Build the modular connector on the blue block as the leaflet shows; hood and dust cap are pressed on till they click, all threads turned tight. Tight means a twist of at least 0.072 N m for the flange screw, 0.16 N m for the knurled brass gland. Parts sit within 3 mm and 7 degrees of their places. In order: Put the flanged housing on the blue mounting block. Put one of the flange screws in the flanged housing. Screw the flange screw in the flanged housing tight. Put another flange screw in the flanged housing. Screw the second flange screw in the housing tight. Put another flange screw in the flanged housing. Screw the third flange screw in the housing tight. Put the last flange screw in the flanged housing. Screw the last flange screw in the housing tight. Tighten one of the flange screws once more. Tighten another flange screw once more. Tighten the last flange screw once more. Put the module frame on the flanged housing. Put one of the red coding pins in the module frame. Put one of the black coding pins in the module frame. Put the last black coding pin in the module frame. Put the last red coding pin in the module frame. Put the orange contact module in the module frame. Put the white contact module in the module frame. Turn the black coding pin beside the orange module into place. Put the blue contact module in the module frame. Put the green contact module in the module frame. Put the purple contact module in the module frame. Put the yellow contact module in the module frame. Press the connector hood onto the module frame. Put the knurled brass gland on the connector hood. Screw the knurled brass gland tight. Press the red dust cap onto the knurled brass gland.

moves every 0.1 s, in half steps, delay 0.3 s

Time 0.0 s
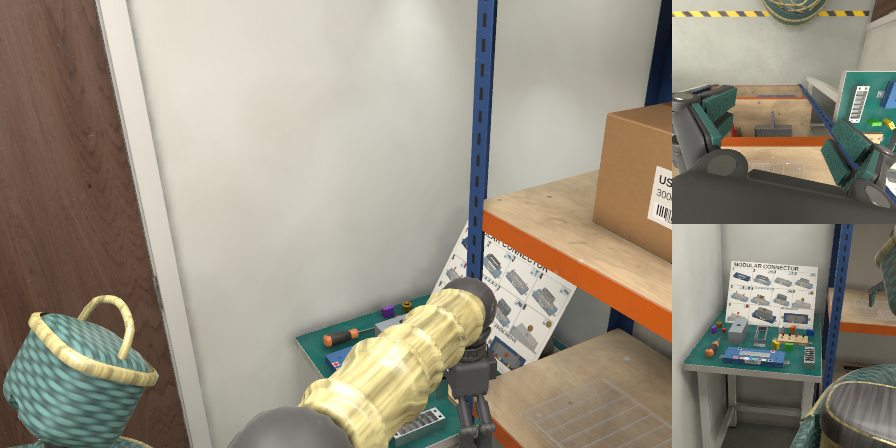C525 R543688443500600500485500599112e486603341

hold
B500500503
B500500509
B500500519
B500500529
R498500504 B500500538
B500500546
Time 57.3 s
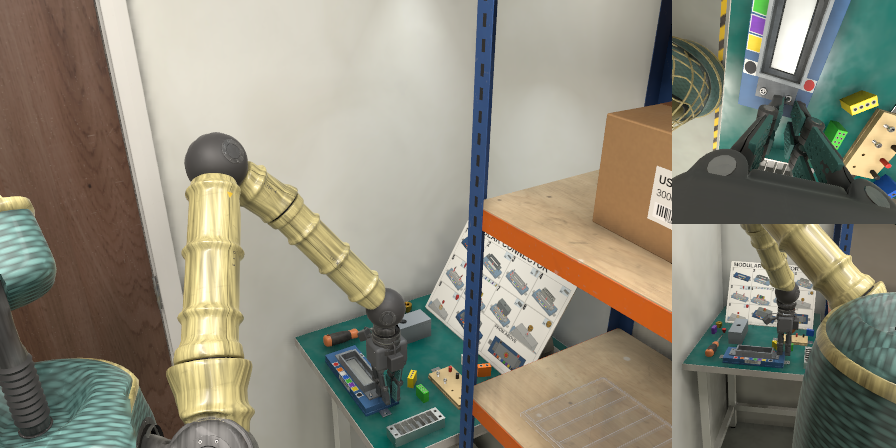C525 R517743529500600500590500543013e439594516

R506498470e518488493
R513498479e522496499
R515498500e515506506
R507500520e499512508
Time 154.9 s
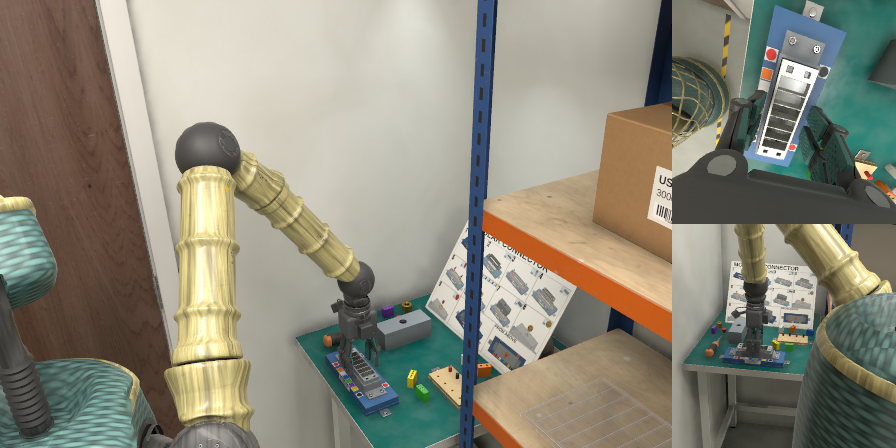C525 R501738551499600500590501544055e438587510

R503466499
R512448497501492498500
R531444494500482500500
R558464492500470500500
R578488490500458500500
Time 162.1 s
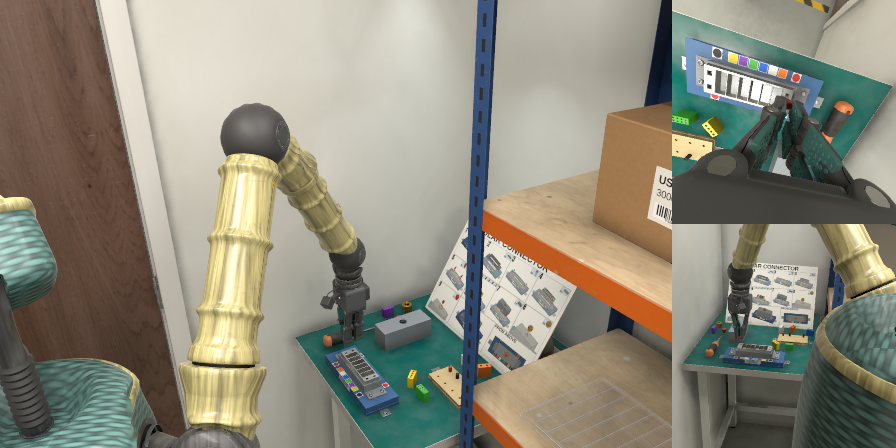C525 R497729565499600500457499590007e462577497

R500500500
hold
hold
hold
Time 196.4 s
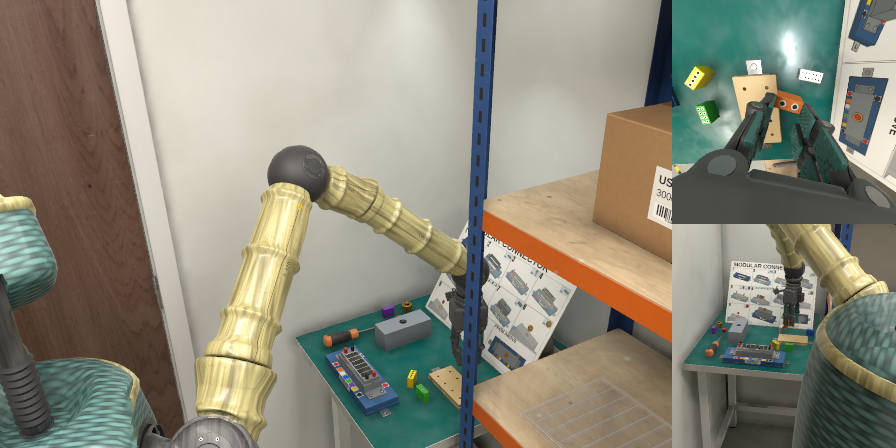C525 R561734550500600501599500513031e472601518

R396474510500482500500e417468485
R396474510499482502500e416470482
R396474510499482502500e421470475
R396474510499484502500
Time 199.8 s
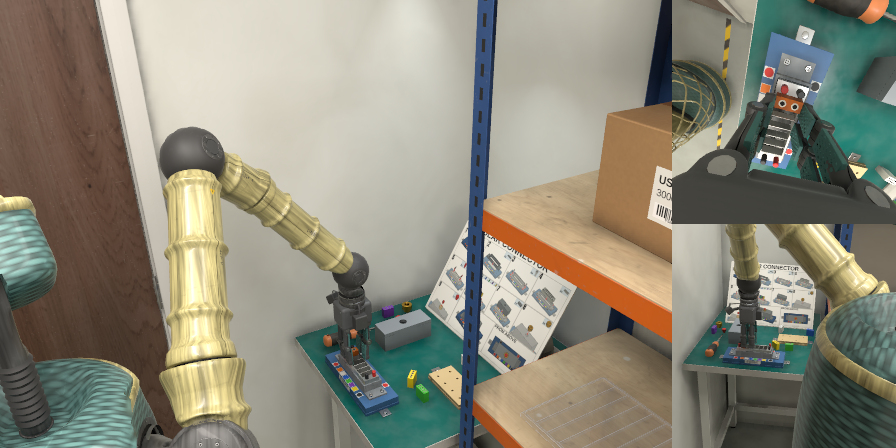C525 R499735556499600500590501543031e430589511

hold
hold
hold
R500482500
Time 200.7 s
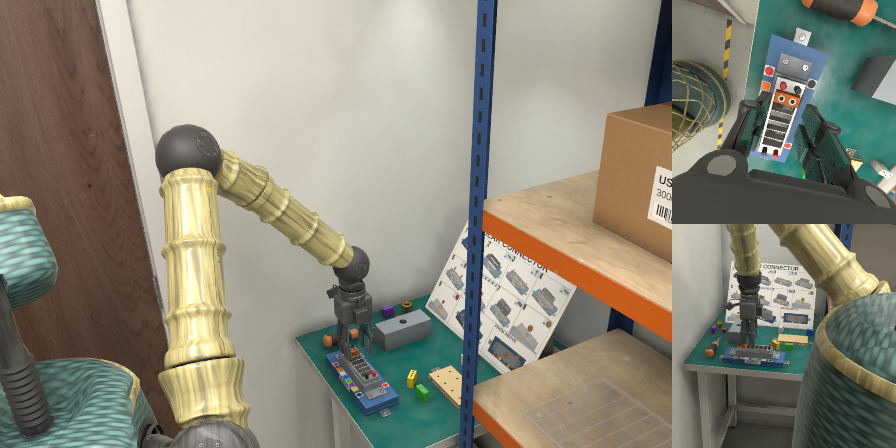C525 R500728556499600500590500543042e428587508

R600506505500510500500
R602510504500510500500e570526530
R599510503500510500500
R598508504501512498500
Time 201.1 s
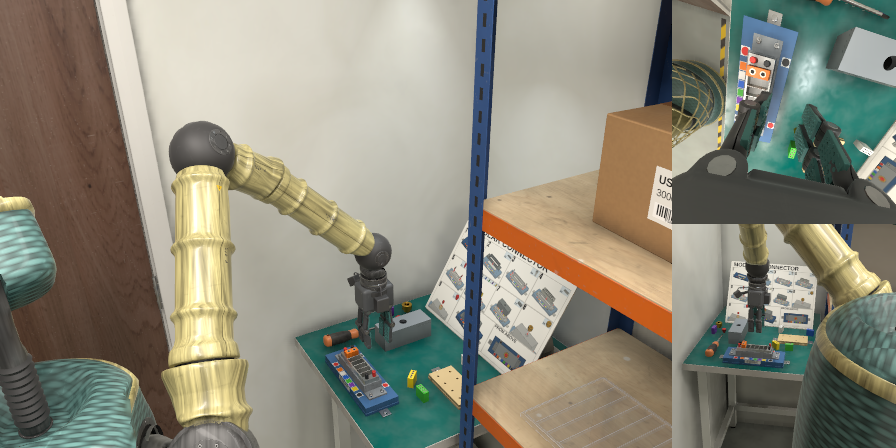C525 R518724557499600500593501538042e440588510

R600510505501512498500
R600510505501512498500
R601508503501512498500
R598508504501510498500
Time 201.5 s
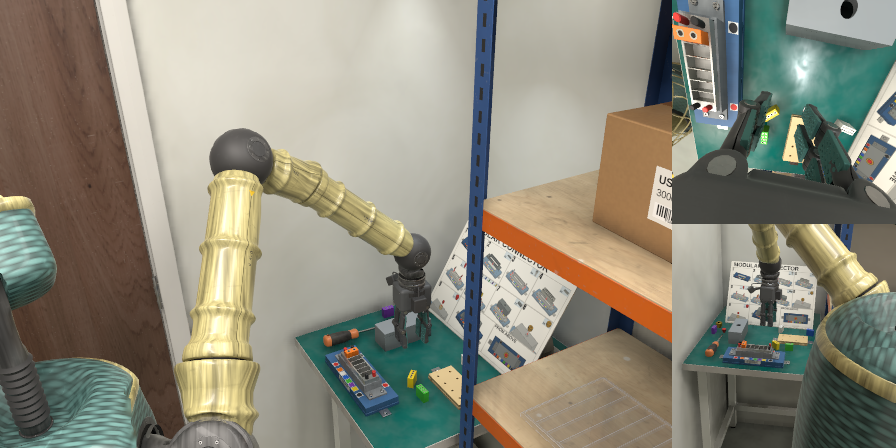C525 R540726558499600500595501530042e455594516

R596516504501508498500
R590526503501508498500
R562538502
R530546502
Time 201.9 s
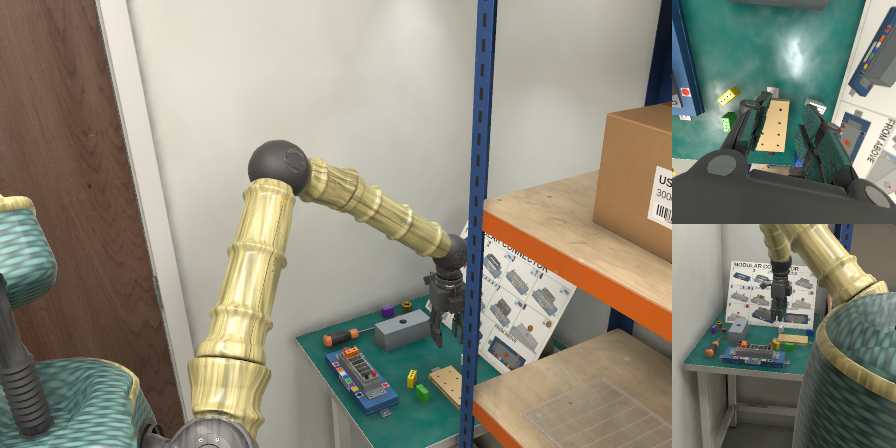C525 R562729559499600500597501522042e472602519

R506540500
R498528499
R498516499500502500500
R498508499
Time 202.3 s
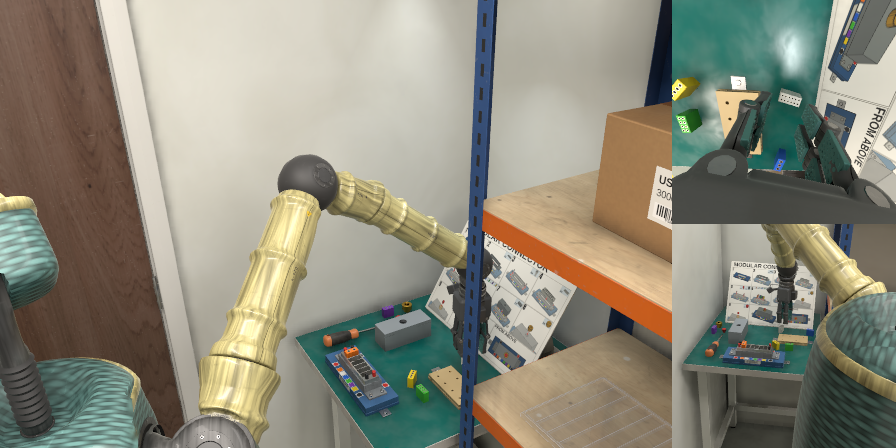C525 R571738560499600500598501520042e481610522

hold
hold
hold
hold
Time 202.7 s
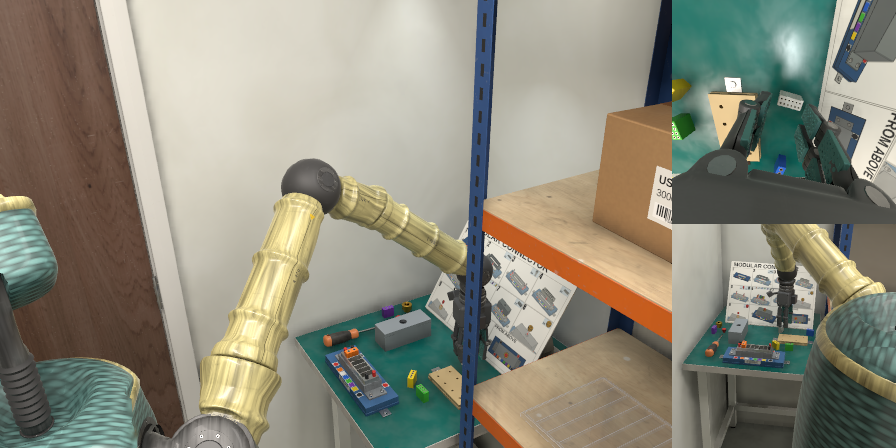C525 R571741560499600500598501519042e482611522

R503500499
R506502496503500499500
R504506495
R501510498
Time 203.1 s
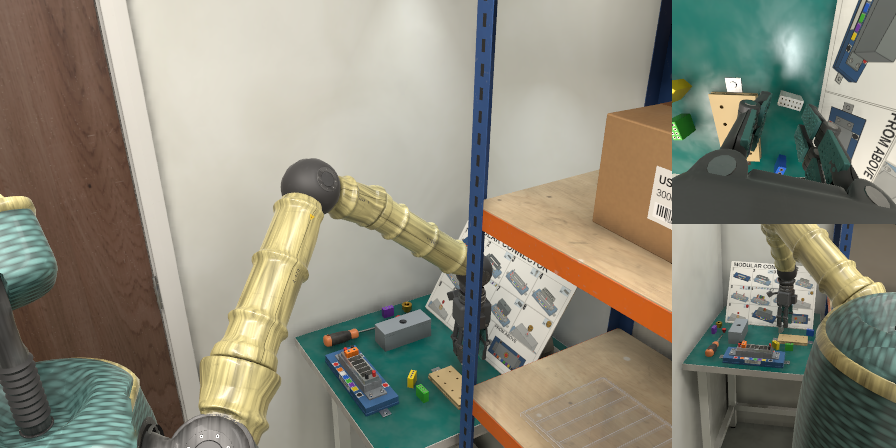C525 R571741560499600500598501519042e482611522

R498514499
R498516499
R500512500
R500506500e498508506
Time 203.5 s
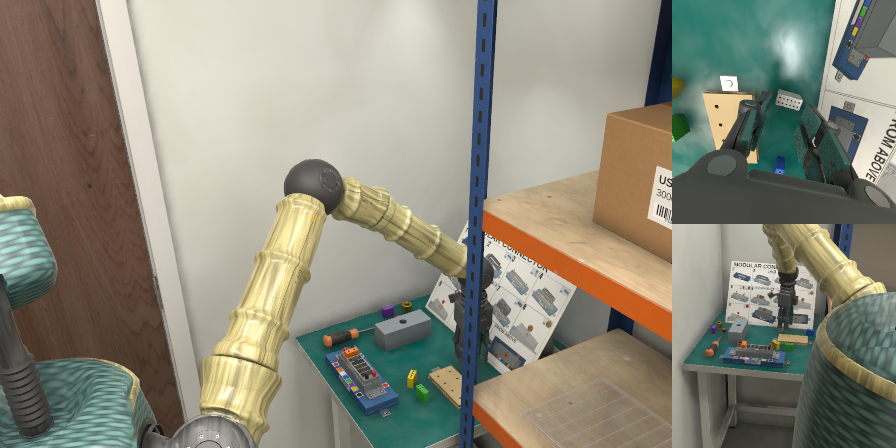C525 R572743559500600501598500519042e483612522

hold
hold
hold
hold
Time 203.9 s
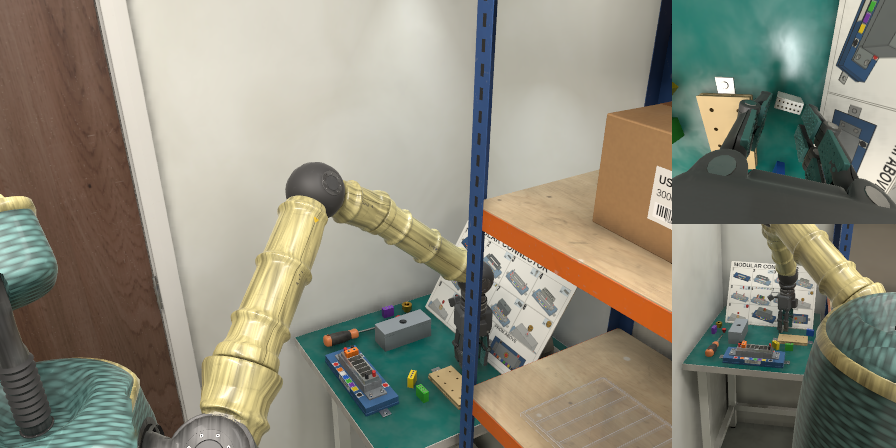C525 R572745559500600501598500519042e483614523

R498500499500500500460
R498500499500500500460
R500498500500500500460
hold
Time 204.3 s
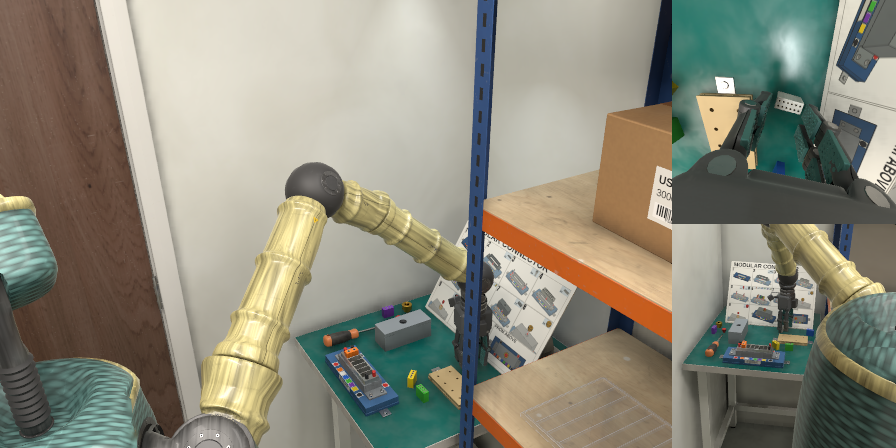C525 R572745559500600501598500519041e483614523

hold
hold
R499498497
hold
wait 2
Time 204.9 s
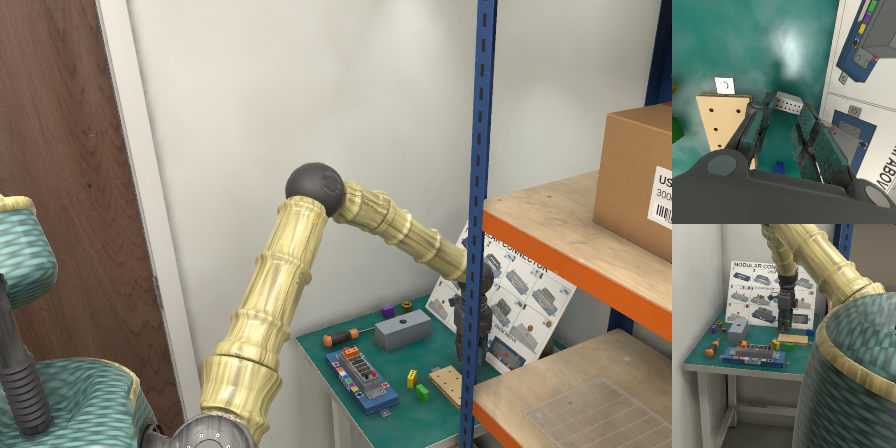C525 R572745559500600501598500519031e483614523

R496480500
R489460500500498500500
R465450496500496500500
R434454492500496500500
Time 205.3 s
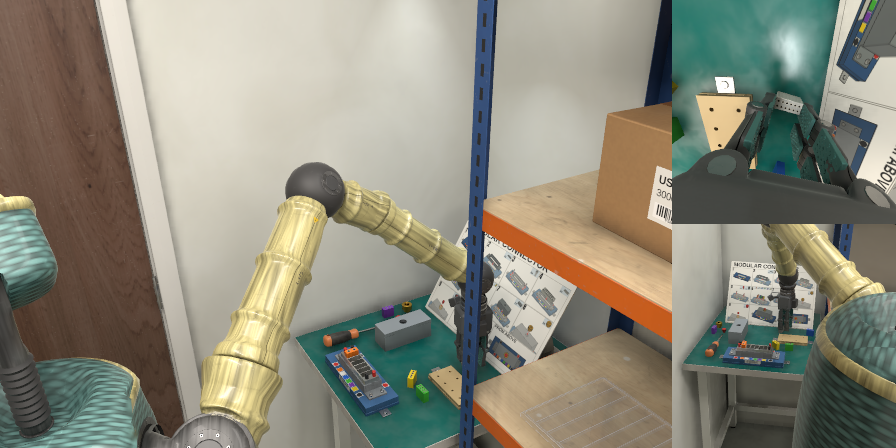C525 R572745559500600501598500519031e483614523

R410460492498494499500
R397466491498490499500
R391470491499488502500
R390470488499488502500
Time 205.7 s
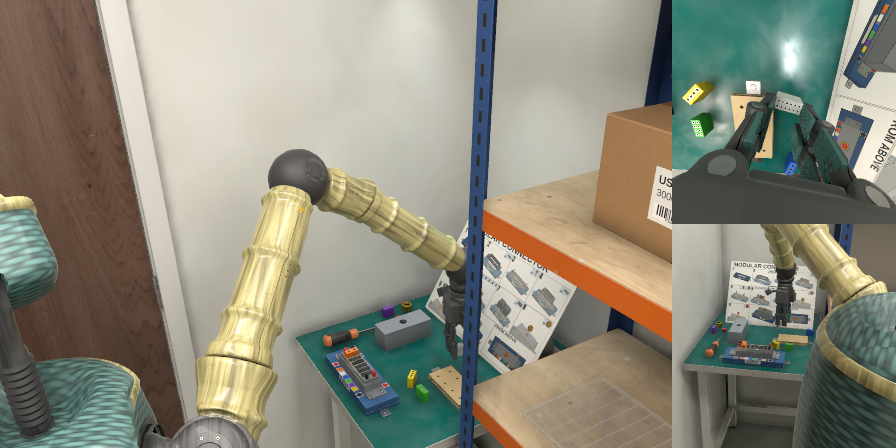C525 R559735558500600501597500523031e472603520

R390470488497486501500
R391470491497486501500e413464474
R391470491499488502500e413466470
R391470491499488502500e414466466
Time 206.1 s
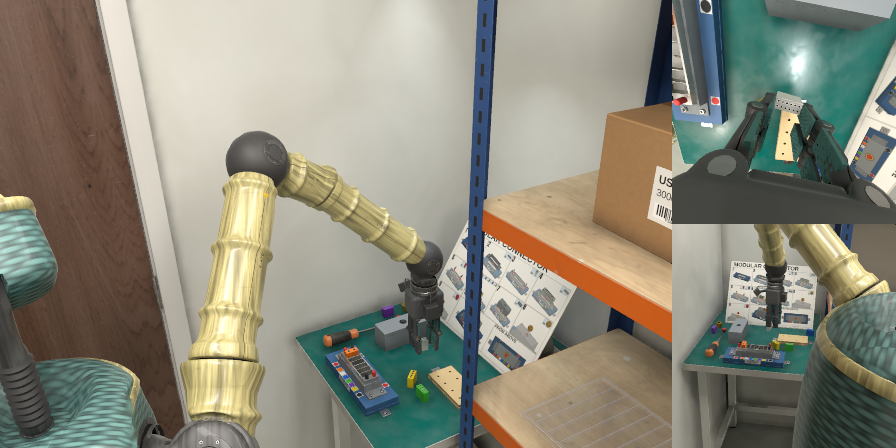C525 R536728556500600501595500532031e453592514

R391472491499488502500e415468464
R395482491499490502500
R422510493499494502500
R456538497
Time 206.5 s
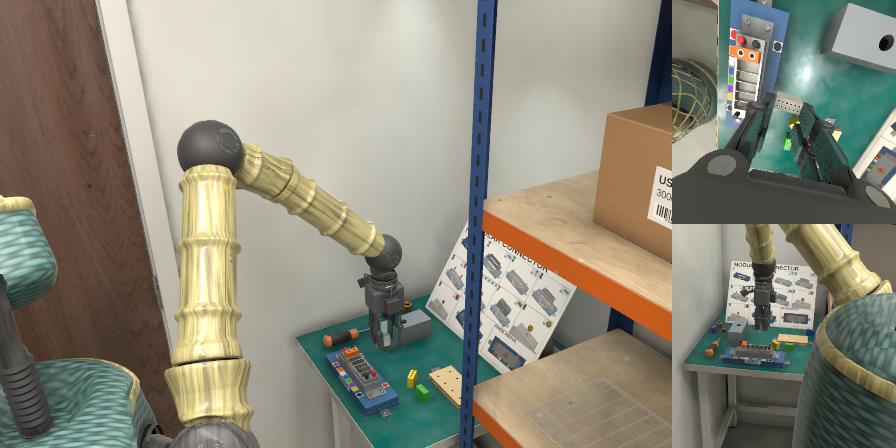C525 R512722553500600500591500541031e434585507

R483544499499498502500
R497532501
R498516499
R498508499
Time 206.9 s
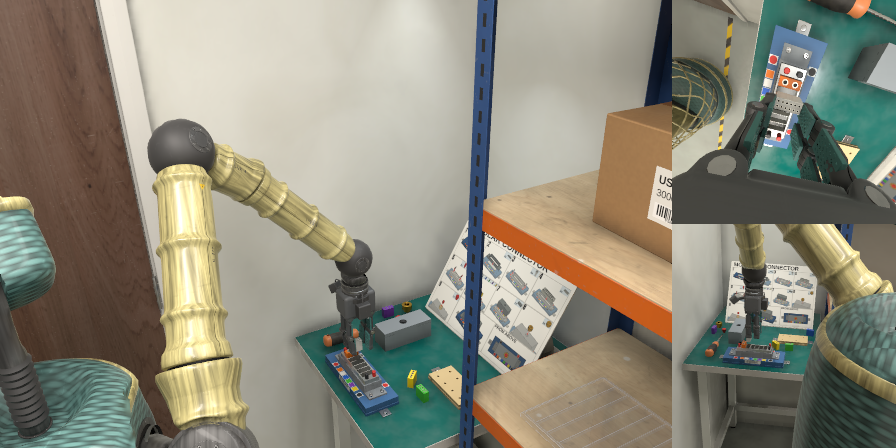C525 R501727553500600500590500544031e428585506

hold
hold
hold
hold
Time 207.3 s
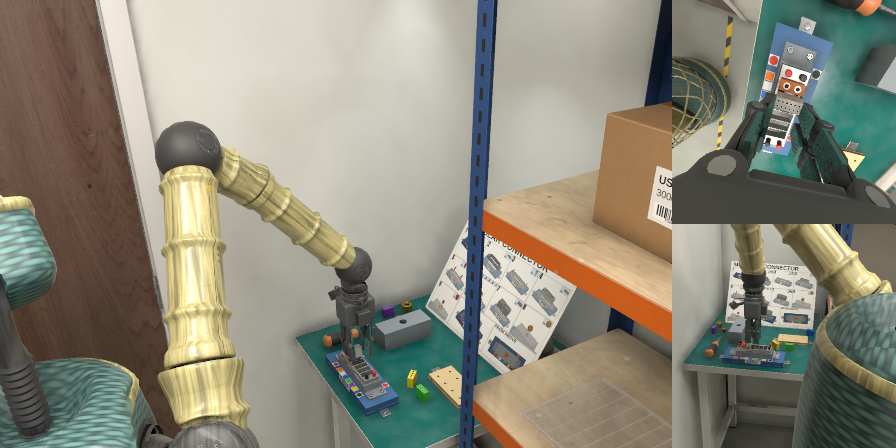C525 R500730552499600500590501544031e430586507

R500502500
R499506502
R499510502501500498500
R498510499
R498510499
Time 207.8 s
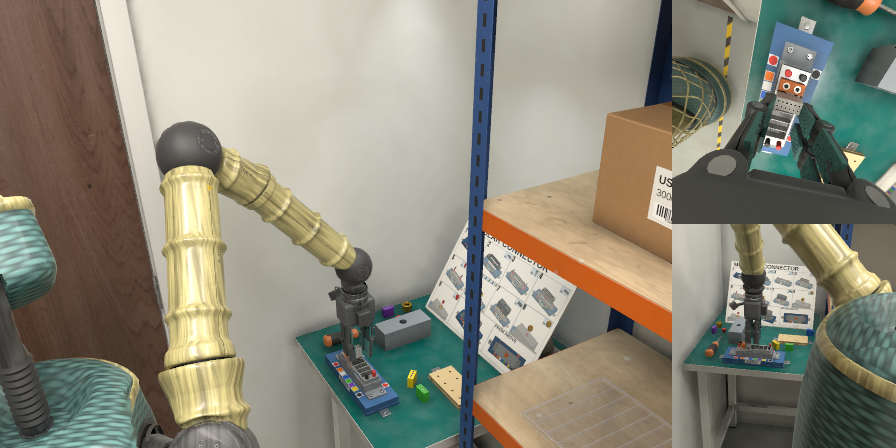C525 R500731553499600500590501544031e430586508

R500512500
R500512500
R498512499
R499510497
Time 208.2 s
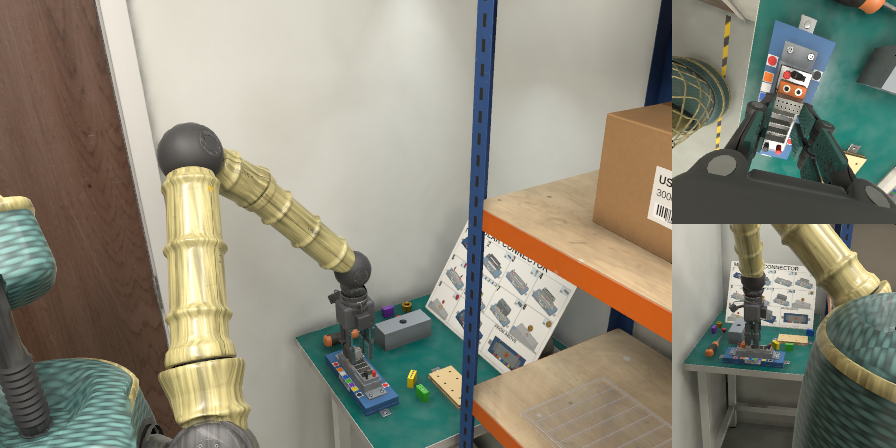C525 R500733553500600500590500544031e430587508

R501506498
R500502500
hold
hold
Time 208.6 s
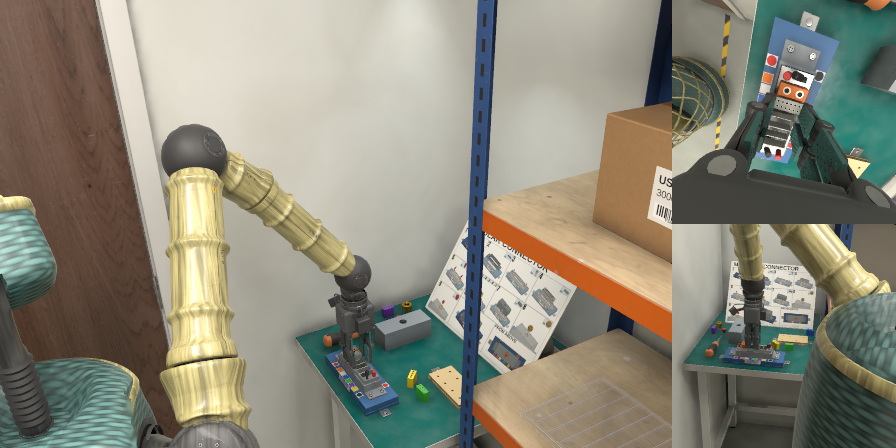C525 R500735553500600500590500544031e432588510

R500502500500500500511
hold
hold
hold
hold
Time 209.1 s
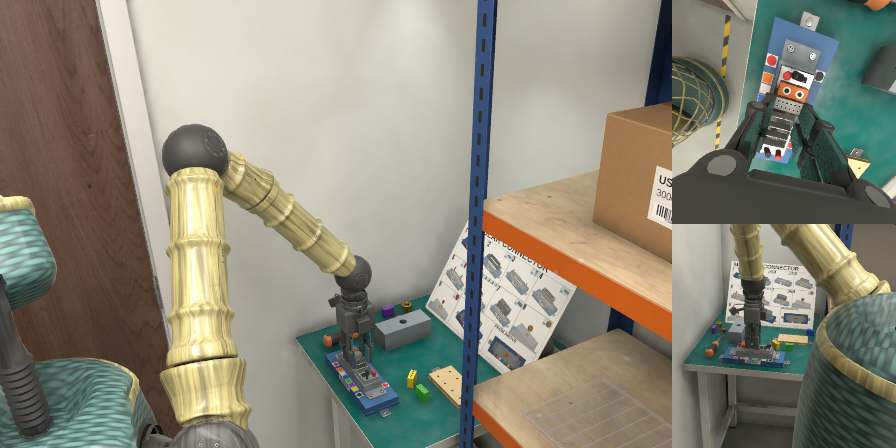C525 R500735553500600500590500544035e432588510

hold
hold
R500484500
R498466499500498500500
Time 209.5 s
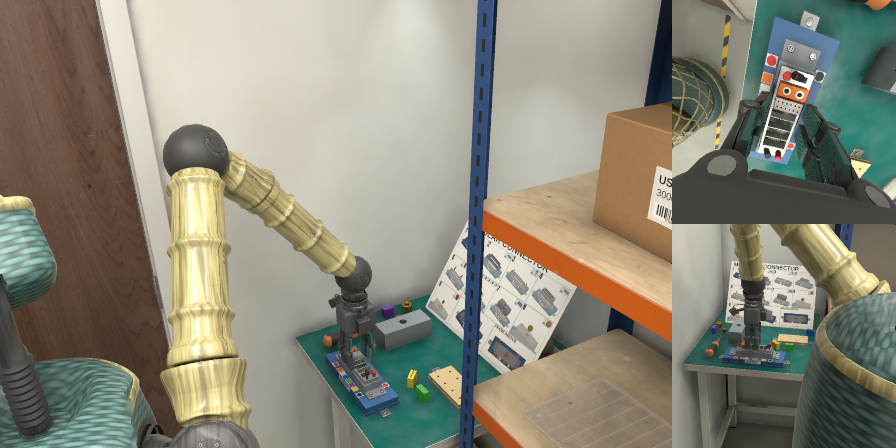C525 R500736553500600500590500544042e432588510

R498456495500484500500
R500458489500468500500
R502472479500452500500
R502486470500442500500
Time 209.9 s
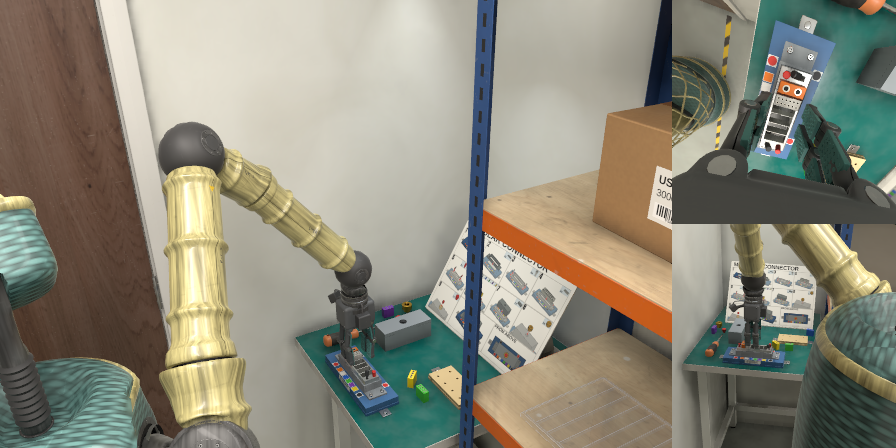C525 R500731553500600500589500546042e431586508

R501494466500438500500
R501498466500440500500
R502502468499450502500
R501506472497462501500
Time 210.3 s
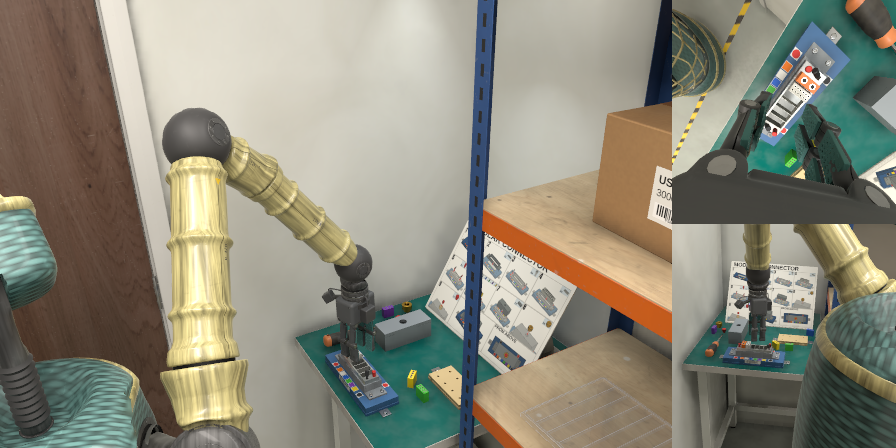C525 R501726547500600501561499579042e439576498

R499514482498476499500
R499518491500488500500
R500512496500496500500
R501504498
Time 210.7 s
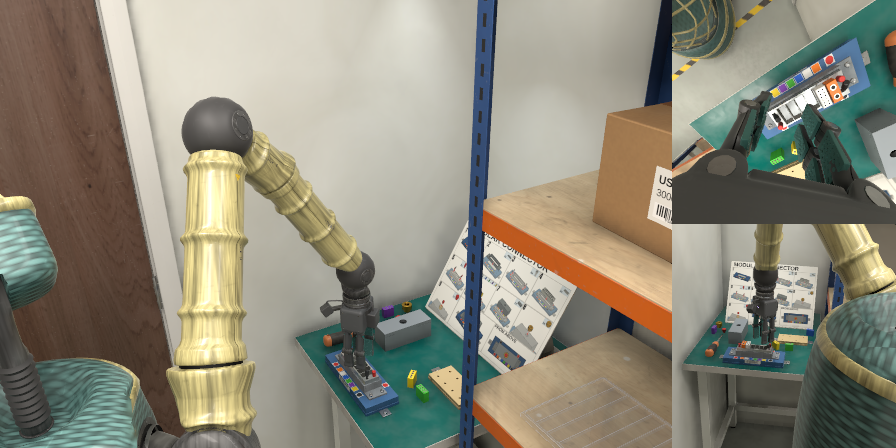C525 R501727541499600500536500593042e447573493

hold
R498500499
hold
hold
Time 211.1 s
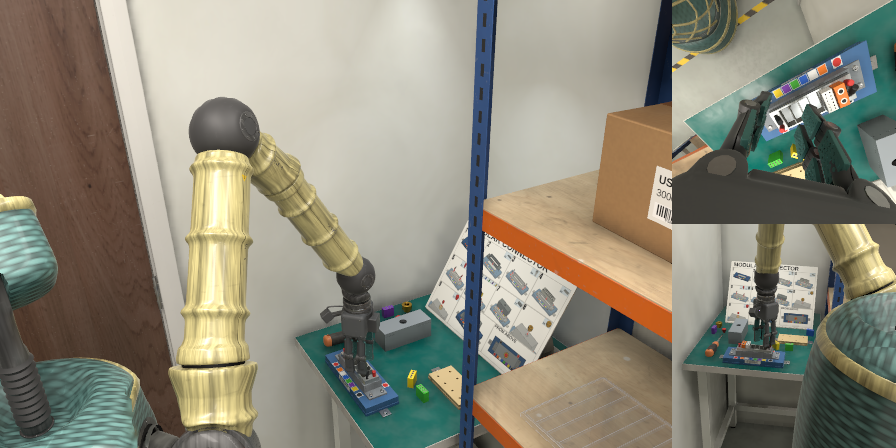C525 R501729540499600500533500595043e450573493

hold
hold
R498500499500500500476
hold
